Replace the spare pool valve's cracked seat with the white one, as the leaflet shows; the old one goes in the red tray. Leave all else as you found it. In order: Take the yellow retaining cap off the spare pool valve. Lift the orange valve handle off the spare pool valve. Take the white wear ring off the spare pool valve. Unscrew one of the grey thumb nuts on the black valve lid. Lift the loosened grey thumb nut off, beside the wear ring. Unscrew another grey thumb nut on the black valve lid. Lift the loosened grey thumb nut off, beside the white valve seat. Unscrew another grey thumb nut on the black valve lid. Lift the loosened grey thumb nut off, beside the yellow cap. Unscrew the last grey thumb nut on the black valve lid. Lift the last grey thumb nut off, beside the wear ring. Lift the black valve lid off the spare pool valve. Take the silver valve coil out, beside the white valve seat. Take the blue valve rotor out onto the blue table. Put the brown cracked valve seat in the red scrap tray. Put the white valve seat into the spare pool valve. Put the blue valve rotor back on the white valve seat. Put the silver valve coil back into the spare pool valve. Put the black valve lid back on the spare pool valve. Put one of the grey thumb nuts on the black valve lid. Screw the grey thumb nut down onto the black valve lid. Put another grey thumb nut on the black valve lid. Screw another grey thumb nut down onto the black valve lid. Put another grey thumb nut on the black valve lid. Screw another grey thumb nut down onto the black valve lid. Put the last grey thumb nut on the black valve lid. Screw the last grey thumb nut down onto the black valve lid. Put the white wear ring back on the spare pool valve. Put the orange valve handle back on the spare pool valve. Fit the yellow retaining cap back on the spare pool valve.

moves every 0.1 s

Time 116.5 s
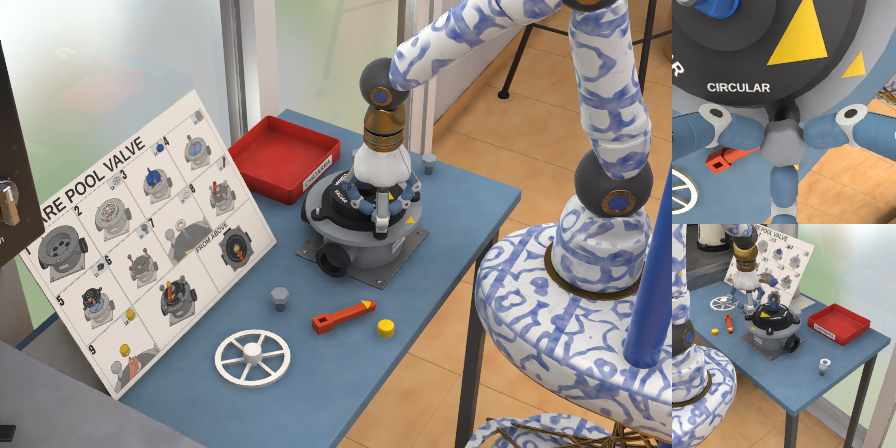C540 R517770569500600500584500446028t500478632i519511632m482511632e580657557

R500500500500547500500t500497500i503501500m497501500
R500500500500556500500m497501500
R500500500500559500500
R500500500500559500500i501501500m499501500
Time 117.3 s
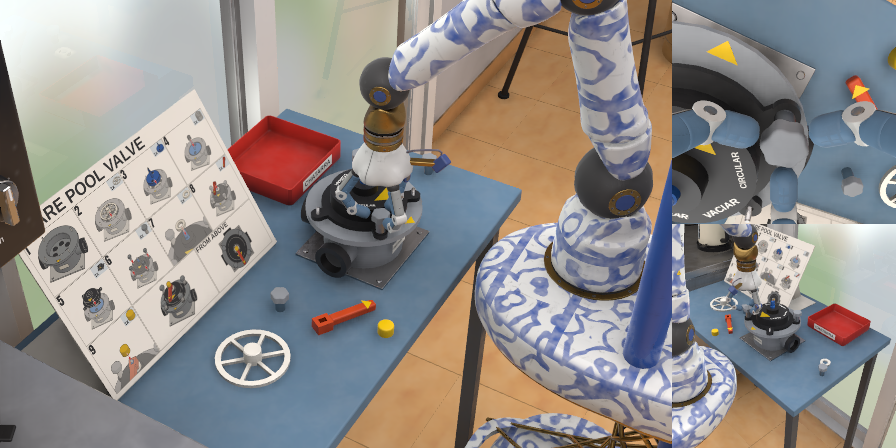C540 R517770569500600500433500425034t500475632i522512632m479512632e580657555

R500500499500558500500
R500500500500558500500
R500500500500558500500
R500500500500559500500
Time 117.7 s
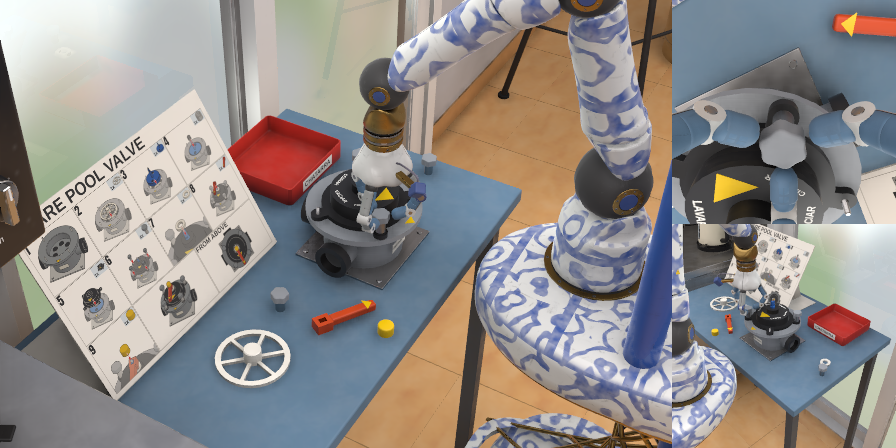C540 R517770569500600500400500504034t500475633i522512632m479512632e579657554

R500500500500558500500
R500499500500558500500
R501499500500558500500
R501500500500559500500
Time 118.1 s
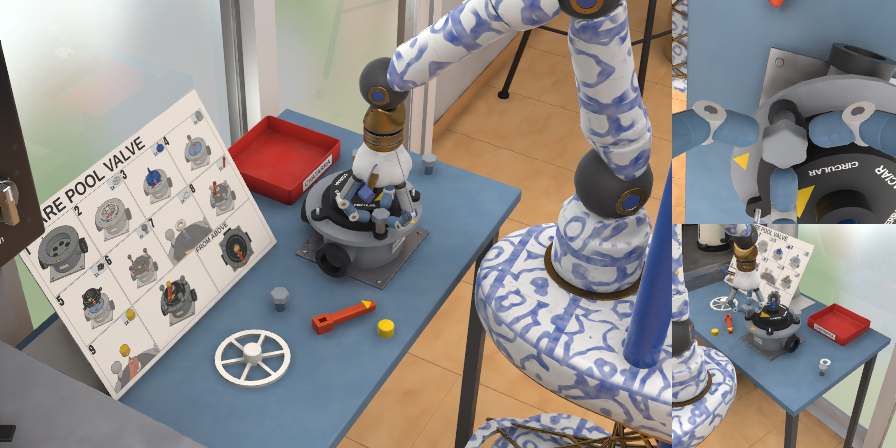C540 R517770569500600500440500580034t500475633i522512632m479512632e579657553

R500500500500559500500
R500500500500558500500e499501493
R500500500500559500500
R500500500501558500500
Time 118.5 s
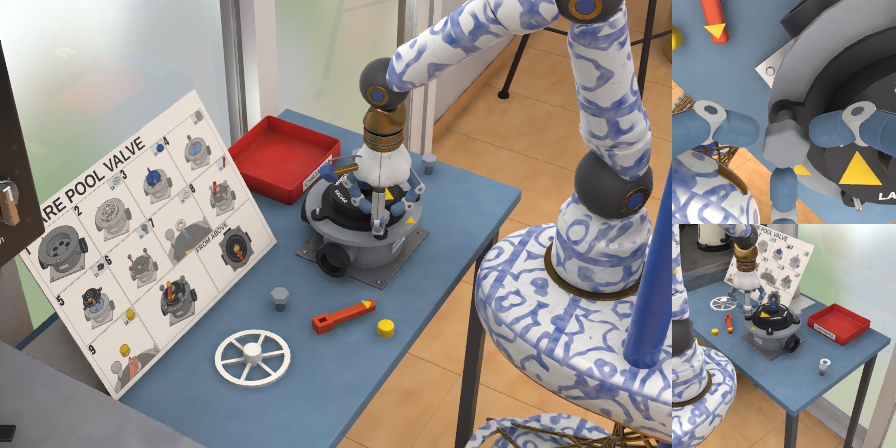C540 R517770569500600500524500597034t500475633i522512632m479512632e579658550

R500499501501559500500
R500499500500558500500
R500500500500554500500t500503500i498499500m502499501
R500500500500534500500t500505500i496498500m504498501
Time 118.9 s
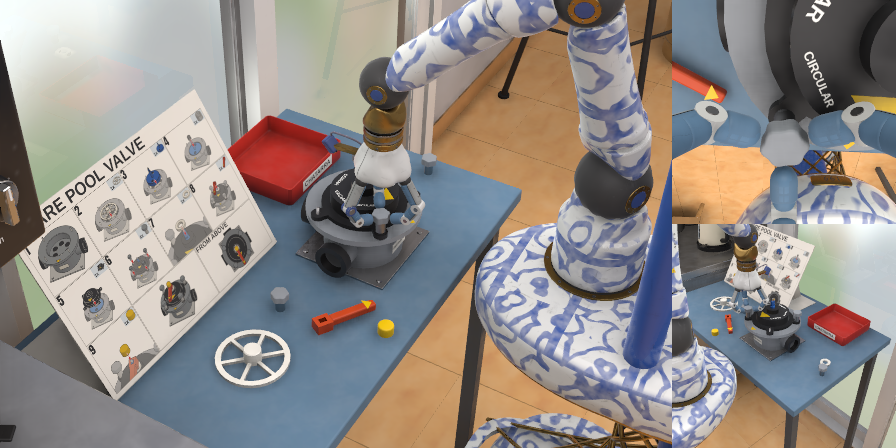C540 R517770569500600500587500549032t500477633i521512632m479512633e578658548

R500500500500513500500t500505500i496498500m504498500
Rt500504500i496498500m505497500
R500500500501496500500t500498500i496498500m505497500
R500500500500475500500t500500499i498499499m502499499
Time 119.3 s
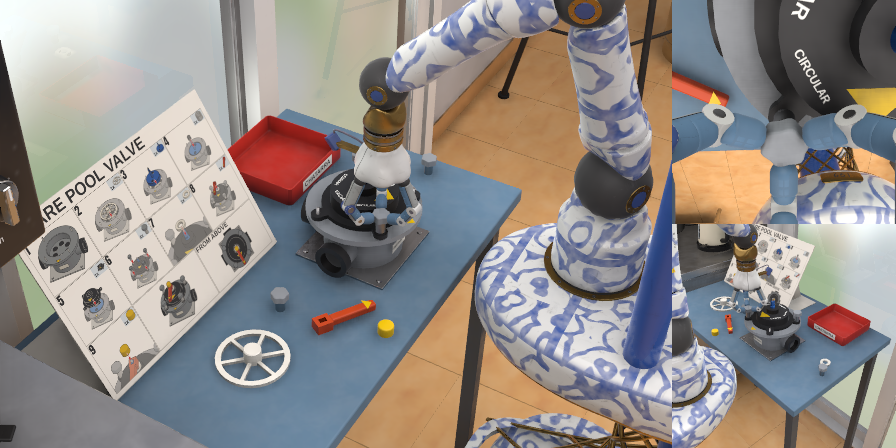C540 R517770569500600500586500551025t500479633i518511633m483509634e578658548

R500500500500453500500t500503497i494497496m506497495
R500500500500443500500t500507496i490494493m510495493
R500500500500441500500t500507496i490493493m511495493
R500499500499441500500
